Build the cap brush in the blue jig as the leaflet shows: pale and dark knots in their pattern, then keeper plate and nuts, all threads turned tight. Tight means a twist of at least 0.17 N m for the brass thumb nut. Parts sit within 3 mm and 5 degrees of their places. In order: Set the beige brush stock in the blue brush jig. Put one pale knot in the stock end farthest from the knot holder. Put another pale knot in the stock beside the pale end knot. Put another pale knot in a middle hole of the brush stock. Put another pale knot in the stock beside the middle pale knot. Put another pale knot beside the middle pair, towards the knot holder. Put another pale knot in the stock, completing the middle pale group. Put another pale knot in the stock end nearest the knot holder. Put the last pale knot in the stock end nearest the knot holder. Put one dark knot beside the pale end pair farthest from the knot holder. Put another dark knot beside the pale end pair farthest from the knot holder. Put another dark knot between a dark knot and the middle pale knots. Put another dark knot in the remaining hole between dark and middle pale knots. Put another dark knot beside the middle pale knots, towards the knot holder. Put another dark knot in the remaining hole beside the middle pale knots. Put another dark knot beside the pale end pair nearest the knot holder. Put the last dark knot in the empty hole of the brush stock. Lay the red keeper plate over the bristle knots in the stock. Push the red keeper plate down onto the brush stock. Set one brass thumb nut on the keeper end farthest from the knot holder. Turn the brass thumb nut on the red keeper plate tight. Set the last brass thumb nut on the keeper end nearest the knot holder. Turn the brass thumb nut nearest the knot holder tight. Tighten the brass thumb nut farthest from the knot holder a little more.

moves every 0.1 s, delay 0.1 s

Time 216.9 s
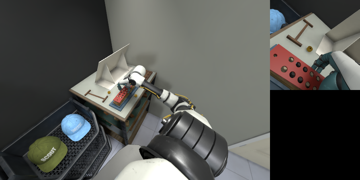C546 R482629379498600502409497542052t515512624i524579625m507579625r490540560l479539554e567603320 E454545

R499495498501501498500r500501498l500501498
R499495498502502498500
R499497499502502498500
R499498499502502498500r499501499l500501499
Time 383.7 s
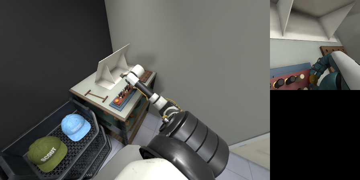C546 R496634403500600501471500596016t514532624i524563625m506562625r490542557l479541551e552612319 E454545

R500499498500496500500t500504499i500498499m500498499r501500500
R500499498500488500500t500499500i500501500m500501500l500500501
R500499498500471500500t500497500i500503500m500504500
R500499498500457500500t500497500i500503500
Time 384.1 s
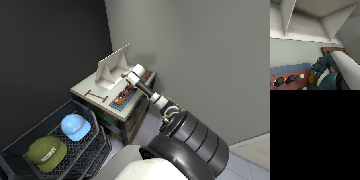C546 R496634403501600500464500593018t514531624i525564625m506563625r491542556l478541551e554611320 E454545

R501499498500451500500
R500499499500452500500
R500499499500454500500t500499500i499500500r500498503l500500502
R500499499499454500500t501499500i499500500r499499506l501497503
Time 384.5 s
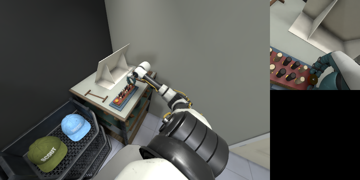C546 R496634403501600501413501550024t514528624i525567625m506566625r491542557l478541552e561598327 E454545

R500498498499457501500l501498505
R499498497500471501500r499499503
Rr500500502l500500503
Rr500500502
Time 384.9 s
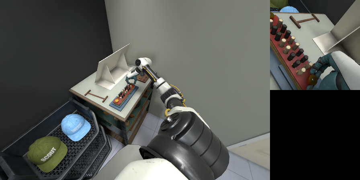C546 R496633403500600500400500503025t515527624i524567625m506566625r490540563l479539557e553597332 E454545

Rr500500502l500500502
Rr500500502
R501500498t500505500i500495500m500496500r500500502
R501500497l500500501
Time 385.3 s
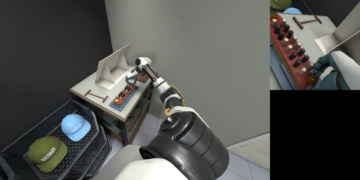C546 R496633403500600500400500503023t515528624i524566625m506566625r490540565l479539559e553597332 E454545

Rt500505500i500495500m500496500
R501499497500501500500t500501500i500499500m501500500
R501500498500511500500t501509497i499495498m500496498r500500499l500500499
R502500498500527500500t502517494i499491497m500492497r500500497l501500497
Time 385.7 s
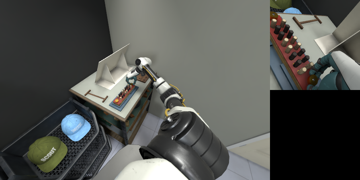C546 R496634403500600500400500508019t515530625i524563626m507564625r490540566l478539560e554597331 E454545

R502500497501540500500t503523491i498489496m499489495
R501499497501545500500t503522493r500500497l501501497
R500499498501546500500i498489496r500500497l501501497
R500499498500548501500t503520493
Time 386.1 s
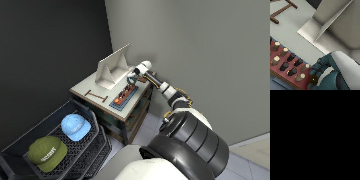C546 R496634403501600500420500560016t515532624i524562625m506564625r490540562l479540556e563600325 E454545

R500499498500552501500t503519494i498490497m500490496r500500497l500500498
R500499498501550500500t503520493i498489497m500489496r500500497l500500498
R500498498501531499500l500500498
R500498498500513499500r500501498l500501498
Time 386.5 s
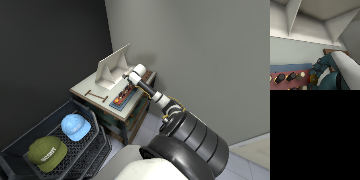C546 R496634403500600501469500595016t515532624i524562625m507564625r490540559l479540553e553612319 E454545

R501499498500502500500r500501498
Rt502514496i498492498m499492497l500501499
Rr499501499l500501499
Rt502513496
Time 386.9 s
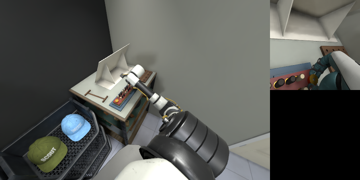C546 R496634403500600500471499596017t515532624i524563626m506564625r490541557l478541552e552612319 E454545

R501499498500497499500t501506499i500496499m500496499r500501500
R501499499500493499500t500499500i501500500m501500500r501499500l500499501
R501499499500480500500t500498500i500502500m501503500
R501500498500465500500t500497500i500504500m500504500
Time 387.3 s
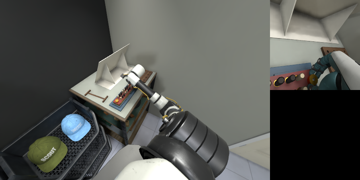C546 R496634403500600500460500592020t515529624i524564626m507565625r491541557l478541552e556610320 E454545

R501499498500455500500
R501499499500452500500m500501500
R500499499500452500500
R500499499500453500500
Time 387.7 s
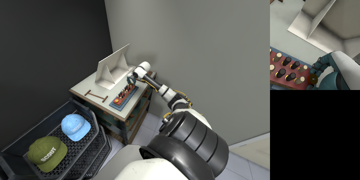C546 R496634403501600500414501551025t515528624i524567626m507568625r491540557l478540552e563599326 E454545

R499498498500462501500
R499498497500479501500
Rt500499500r499500503l501500502
R501499497r499499504l501498503
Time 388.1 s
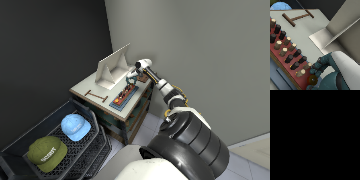C546 R496634403500600500402500519025t515528624i524567626m507567625r491540557l478540552e558597330 E454545

Rr499501505l501499505
Rt500505500i499493499m500495500r500500507l500499506
R500499498500501500500
Rt500505500i500493500m500495500
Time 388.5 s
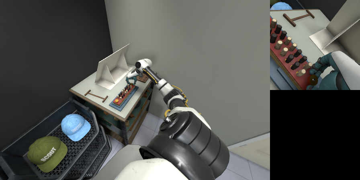C546 R496634403500600500402500519020t515529625i524564626m507564626r490540565l479539559e557597330 E454545

R501499498t500500499i500499500
R501500498500504500500t501509497i499496498m499496498r500500499l500500499
R502500498500518500500t502518494i498492496m499493496r500500497l501500497
R501499497501534500500t502525492i498488496m499490495
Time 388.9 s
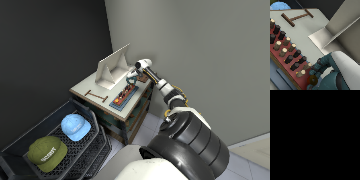C546 R496634403500600500404500528017t515530624i524563625m506562625r490540565l478539559e559597329 E454545

R501499497501544500500t503523492r500500497l501501497
R500499497501546500500r500500497l501501497
R500499498500547500500t503520493i498487496m500490496r500500497
R500498498500545500500r500500497l500500498
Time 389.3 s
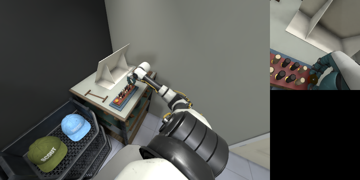C546 R496634403500600500437500578016t514532624i524563626m506562625r490540561l479540555e562604323 E454545

R500498498500532500500r500500497l500500498
R500498498501514500500
Rr500501498l500501498
hold
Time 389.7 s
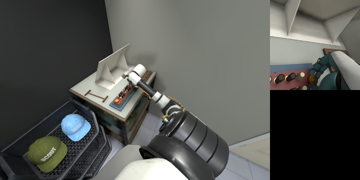C546 R496634403500600501461500592016t514532624i524563626m506563625r491540558l479540553e556610320 E454545

hold
R500499498500496500500t502512497i499493498m500494498
R500499498500490500500t500501500i500499500m500499500r500499500l500499501
R500499498500477500500t500498500i500502500m500502500
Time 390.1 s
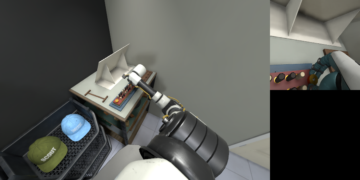C546 R496634403500600501456500590017t515531624i525564626m507563625r491540557l479541552e557609320 E454545

R500499498500465500500t500497500i500504500m500504500
R501499498500458500500
R501499498500456500500t500498500
R500499499500456500500
